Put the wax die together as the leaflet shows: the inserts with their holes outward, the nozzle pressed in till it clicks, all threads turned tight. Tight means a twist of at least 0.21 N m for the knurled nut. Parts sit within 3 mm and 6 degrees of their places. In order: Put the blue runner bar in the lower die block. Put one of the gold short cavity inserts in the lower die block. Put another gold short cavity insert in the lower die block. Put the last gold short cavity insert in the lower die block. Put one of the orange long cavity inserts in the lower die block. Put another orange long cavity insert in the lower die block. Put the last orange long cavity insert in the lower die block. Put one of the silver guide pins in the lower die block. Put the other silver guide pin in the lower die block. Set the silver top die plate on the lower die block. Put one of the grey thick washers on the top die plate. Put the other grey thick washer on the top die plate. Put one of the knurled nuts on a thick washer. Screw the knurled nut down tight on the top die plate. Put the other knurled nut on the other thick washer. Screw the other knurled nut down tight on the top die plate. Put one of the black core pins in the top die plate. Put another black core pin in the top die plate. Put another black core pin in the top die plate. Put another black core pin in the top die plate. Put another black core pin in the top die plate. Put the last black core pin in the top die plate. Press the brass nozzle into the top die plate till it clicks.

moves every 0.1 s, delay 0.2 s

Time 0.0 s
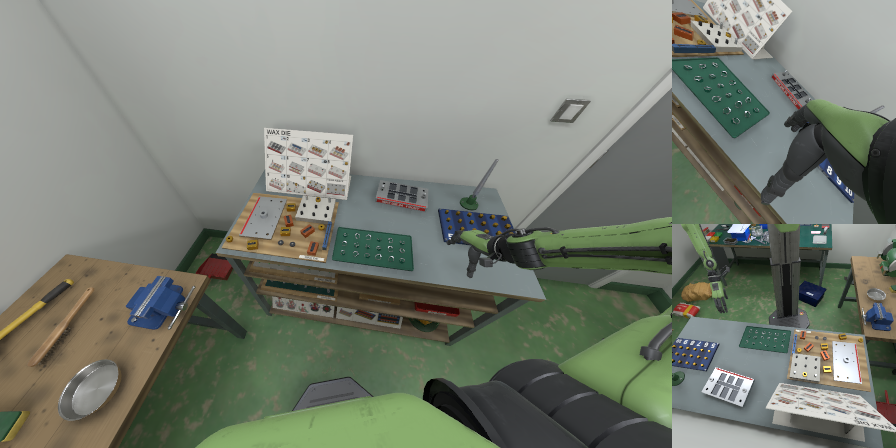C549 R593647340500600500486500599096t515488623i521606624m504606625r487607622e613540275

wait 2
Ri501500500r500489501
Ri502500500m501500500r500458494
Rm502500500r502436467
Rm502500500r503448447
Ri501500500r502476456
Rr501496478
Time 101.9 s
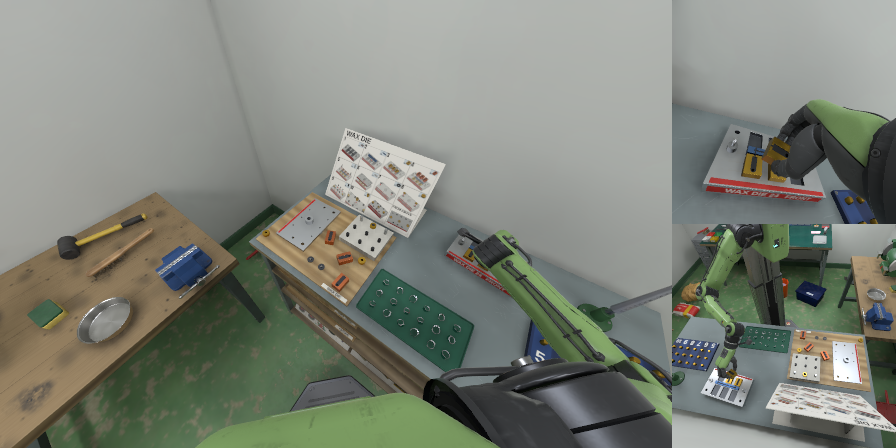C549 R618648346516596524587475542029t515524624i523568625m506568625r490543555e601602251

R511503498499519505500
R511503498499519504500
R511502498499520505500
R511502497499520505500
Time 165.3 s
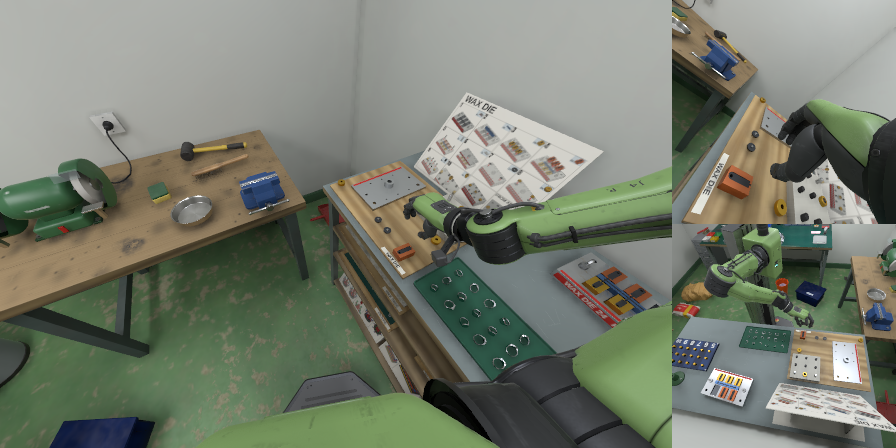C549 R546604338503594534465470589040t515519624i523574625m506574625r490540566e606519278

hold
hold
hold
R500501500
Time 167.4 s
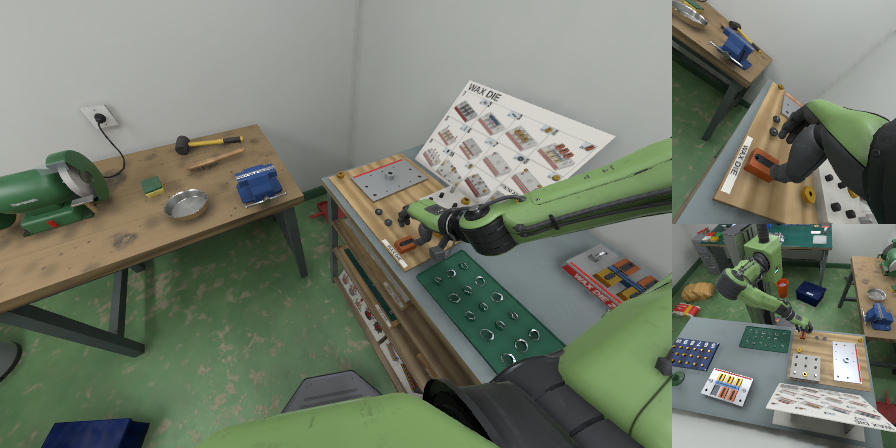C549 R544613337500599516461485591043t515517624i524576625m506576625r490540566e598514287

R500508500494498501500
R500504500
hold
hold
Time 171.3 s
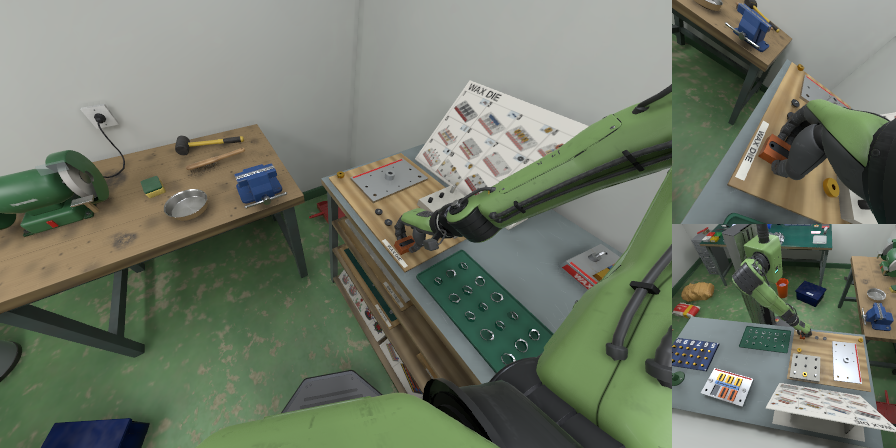C549 R545622337501600499460501591029t515524624i523568625m507568625r490541558e588511297

R500485500508500502500
R501481500511502502500m499489496r500501499
R504477504514505501500
R508475508515509501500
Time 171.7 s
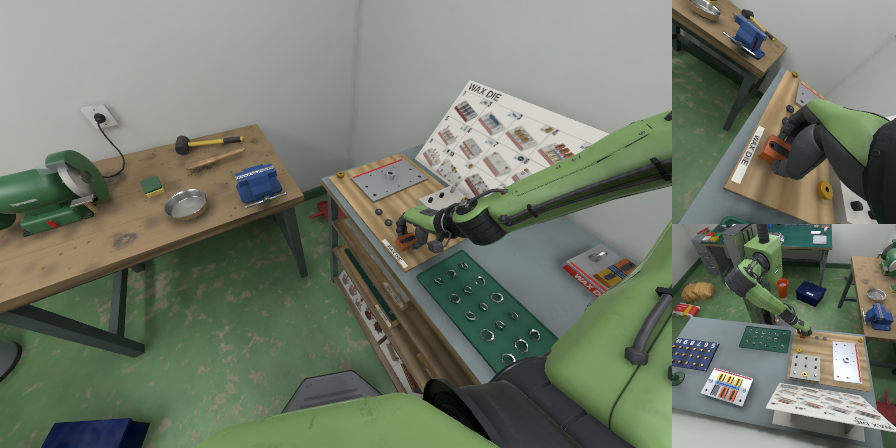C549 R545617337498600509460491591029t515524624i523568625m507568626r490542556e596513290

R513476511515512502500
R517477512514513503500
R520478511514514503500
R521478509513515503500
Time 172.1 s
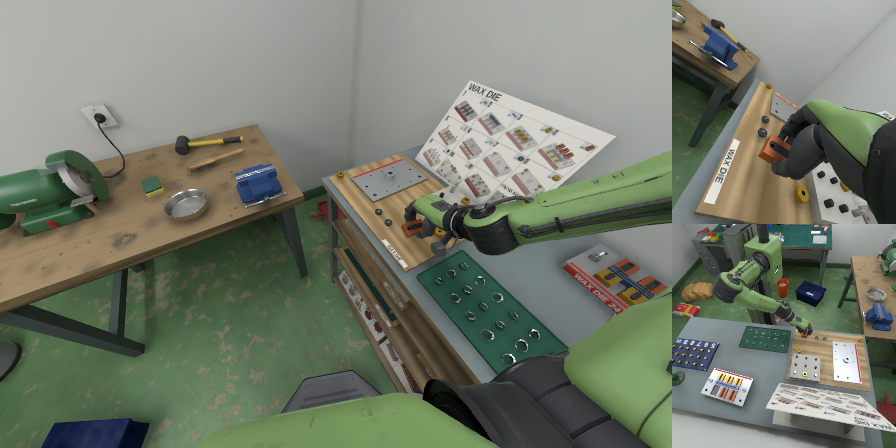C549 R550607342499595530475471592029t515524624i523568625m506568626r490543556e606520279

R522479507512516502500
R522480506512516502500
R524482504511516502500
R526483502510517502500
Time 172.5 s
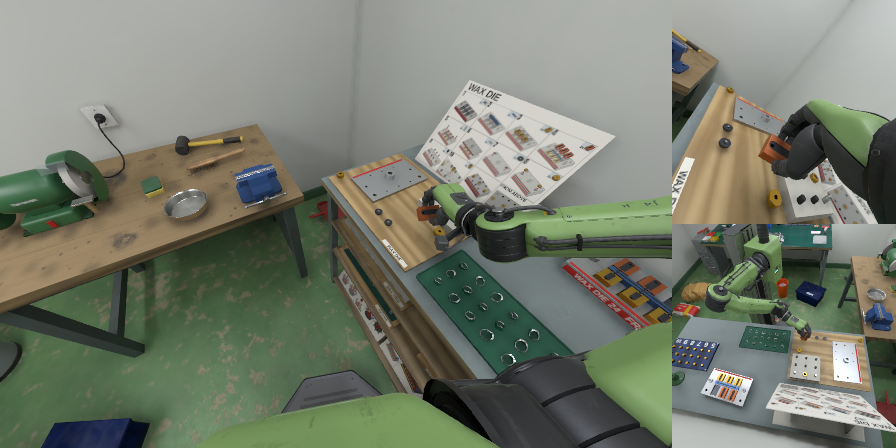C549 R559599346505589546496454589029t515524624i523568625m506568626r490543556e615532269

R527485499508518502500
R527487498507519502500e505533486
R528490496506519501500e503523491
R529493495505519500500e501520493
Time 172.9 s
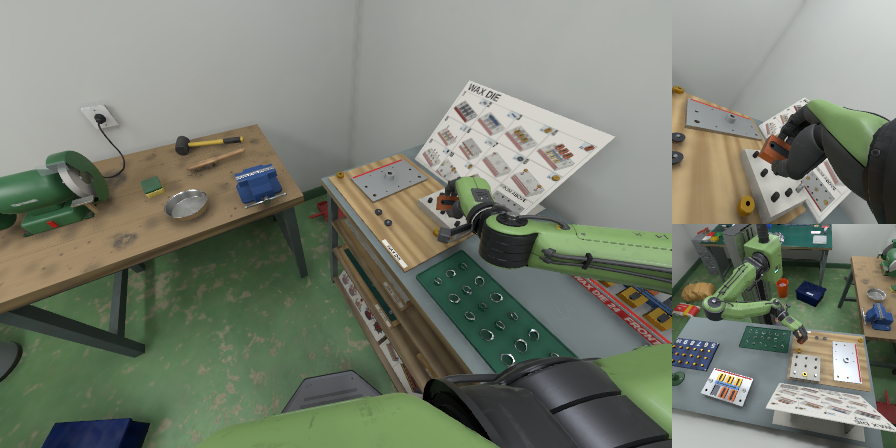C549 R570593347515583554519444581029t515524624i523568625m506568626r490543556e618548260

R530495495503519500500e500540489
R530498494501519500500e497549488
R531500494499519500500e495544492
R532501494498519498500e494529498
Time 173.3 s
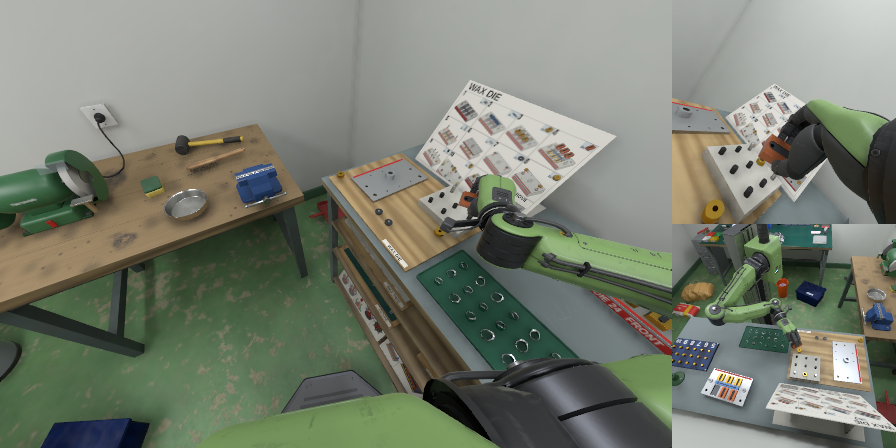C549 R583591345529581552540441570029t515524624i523568625m506568626r490543556e618563256

R533503494497519498500e494523500
R535504494495519498500
R537504495494519498500
R539504495494519497500
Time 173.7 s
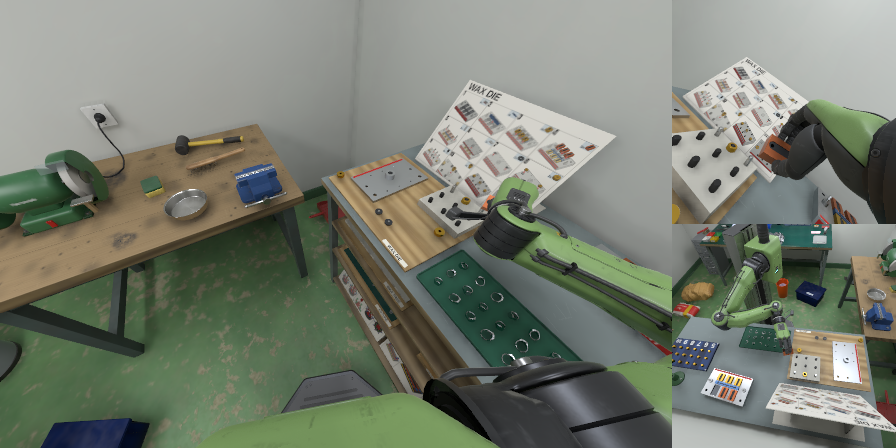C549 R597593342543582538556443560029t515524624i523568625m506568626r490543556e616574256

R540503495494519497500
R541502495494519498500
R542501495494519499500
R543500495494519499500
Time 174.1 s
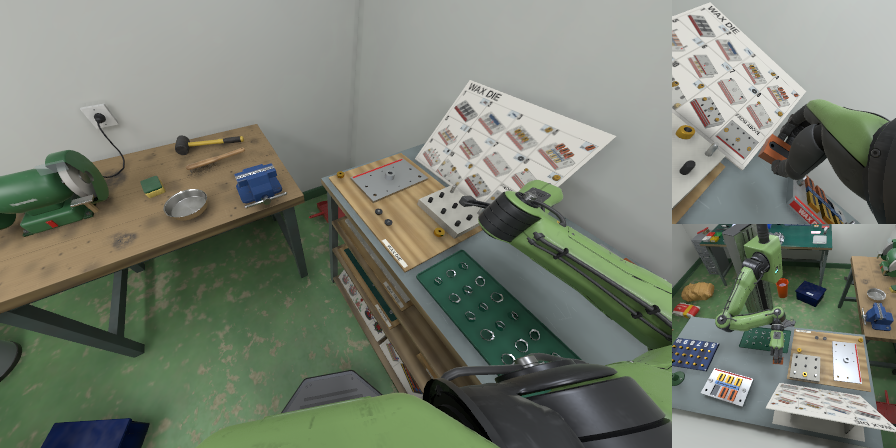C549 R614595339552583518569446548029t515524624i523568625m506568626r490543556e614578258

R544498494495519500500
R545497493496519500500
R544497492497519501500
R543496491498519503500
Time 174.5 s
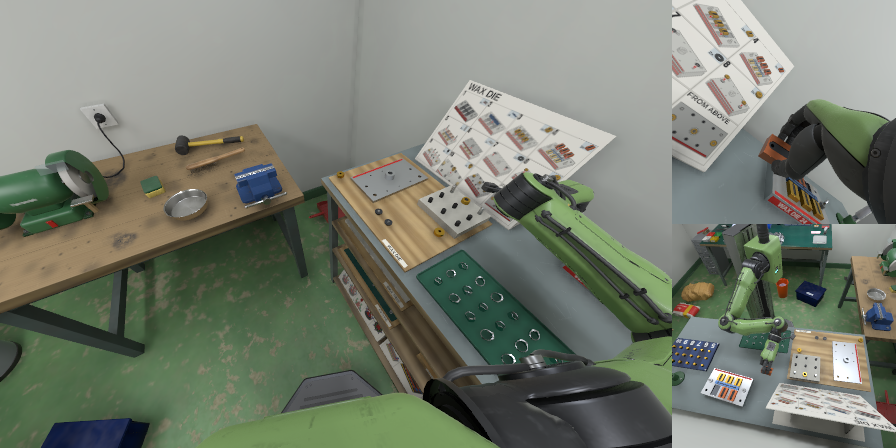C549 R632595336554584497580449531029t515524624i523568625m506568626r490543556e612579261

R541495490499520504500
R540494489501519504500
R538493488502519504500
R536492486504519504500
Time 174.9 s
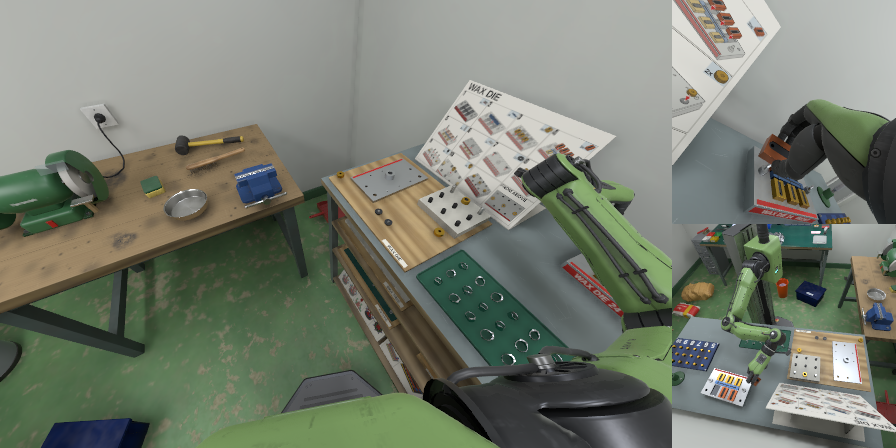C549 R649594331546587481589455509029t515524624i523568625m506568626r490543556e611578266

R533492485505519505500
R530492485506518505500
R528491484506517505500
R526490482507517504500
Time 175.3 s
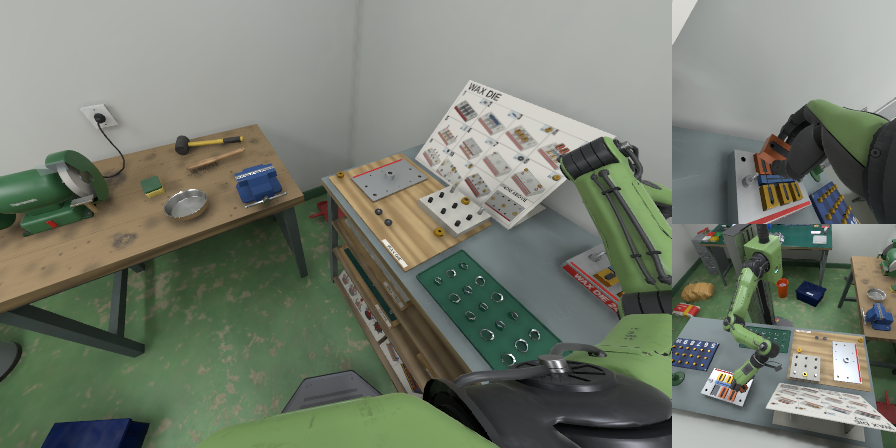C549 R662592326533591476591462482029t515524624i523568625m506568626r490543556e611575270

R524490481508518504500
R522490480508518505500
R521490479508517505500
R519489478509517504500
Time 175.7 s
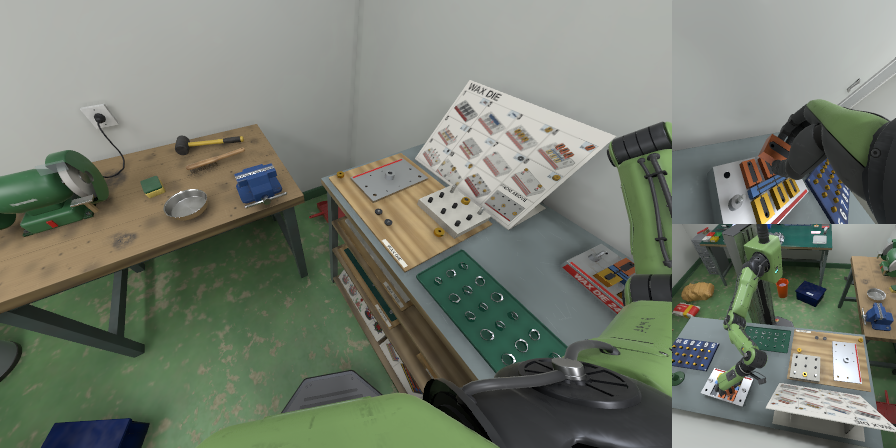C549 R672589318520596479585472456029t515524624i523568625m506568626r490543556e611570274

R517490477509517503500
R516490475509517504500
R515491474509517504500
R513492473509517504500
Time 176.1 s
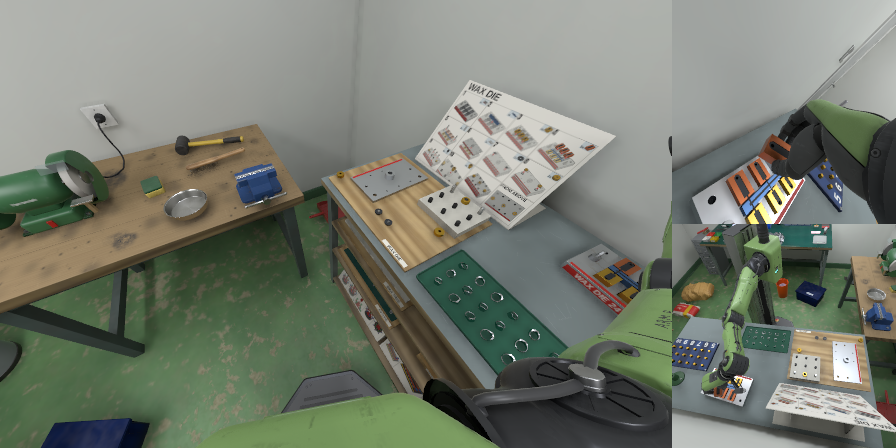C549 R679586309510599488573484434029t515524624i523568625m506568626r490543556e612563275

R511494473508517504500
R509495473508516504500
R507497476507514504500
R504498480506512504500
